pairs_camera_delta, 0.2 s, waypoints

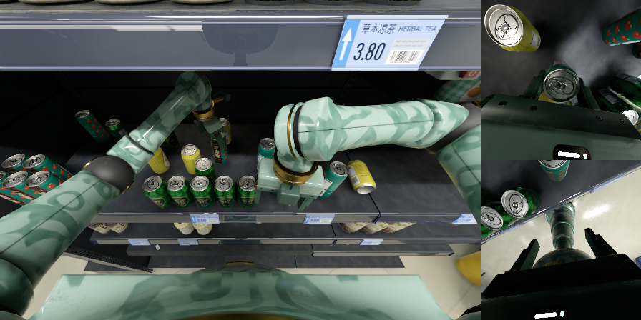R 90 96 373, 0 64 77, 98 14 -12, 89. L -81 -73 589, 19 55 81, 50 66 -56, 57. Base. Head 0 50. Camera 525, 0 -64 -77

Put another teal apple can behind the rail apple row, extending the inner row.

R: position x=+0 y=+0 z=+0 | L: position x=+0 y=+0 z=+0 rotation rx=+0.1 ry=-0.1 rz=+0.0 grip=-10 | base forward=+0 left=+0 turn_left=+0.0 | head pan=-0.1 tilt=+0.0
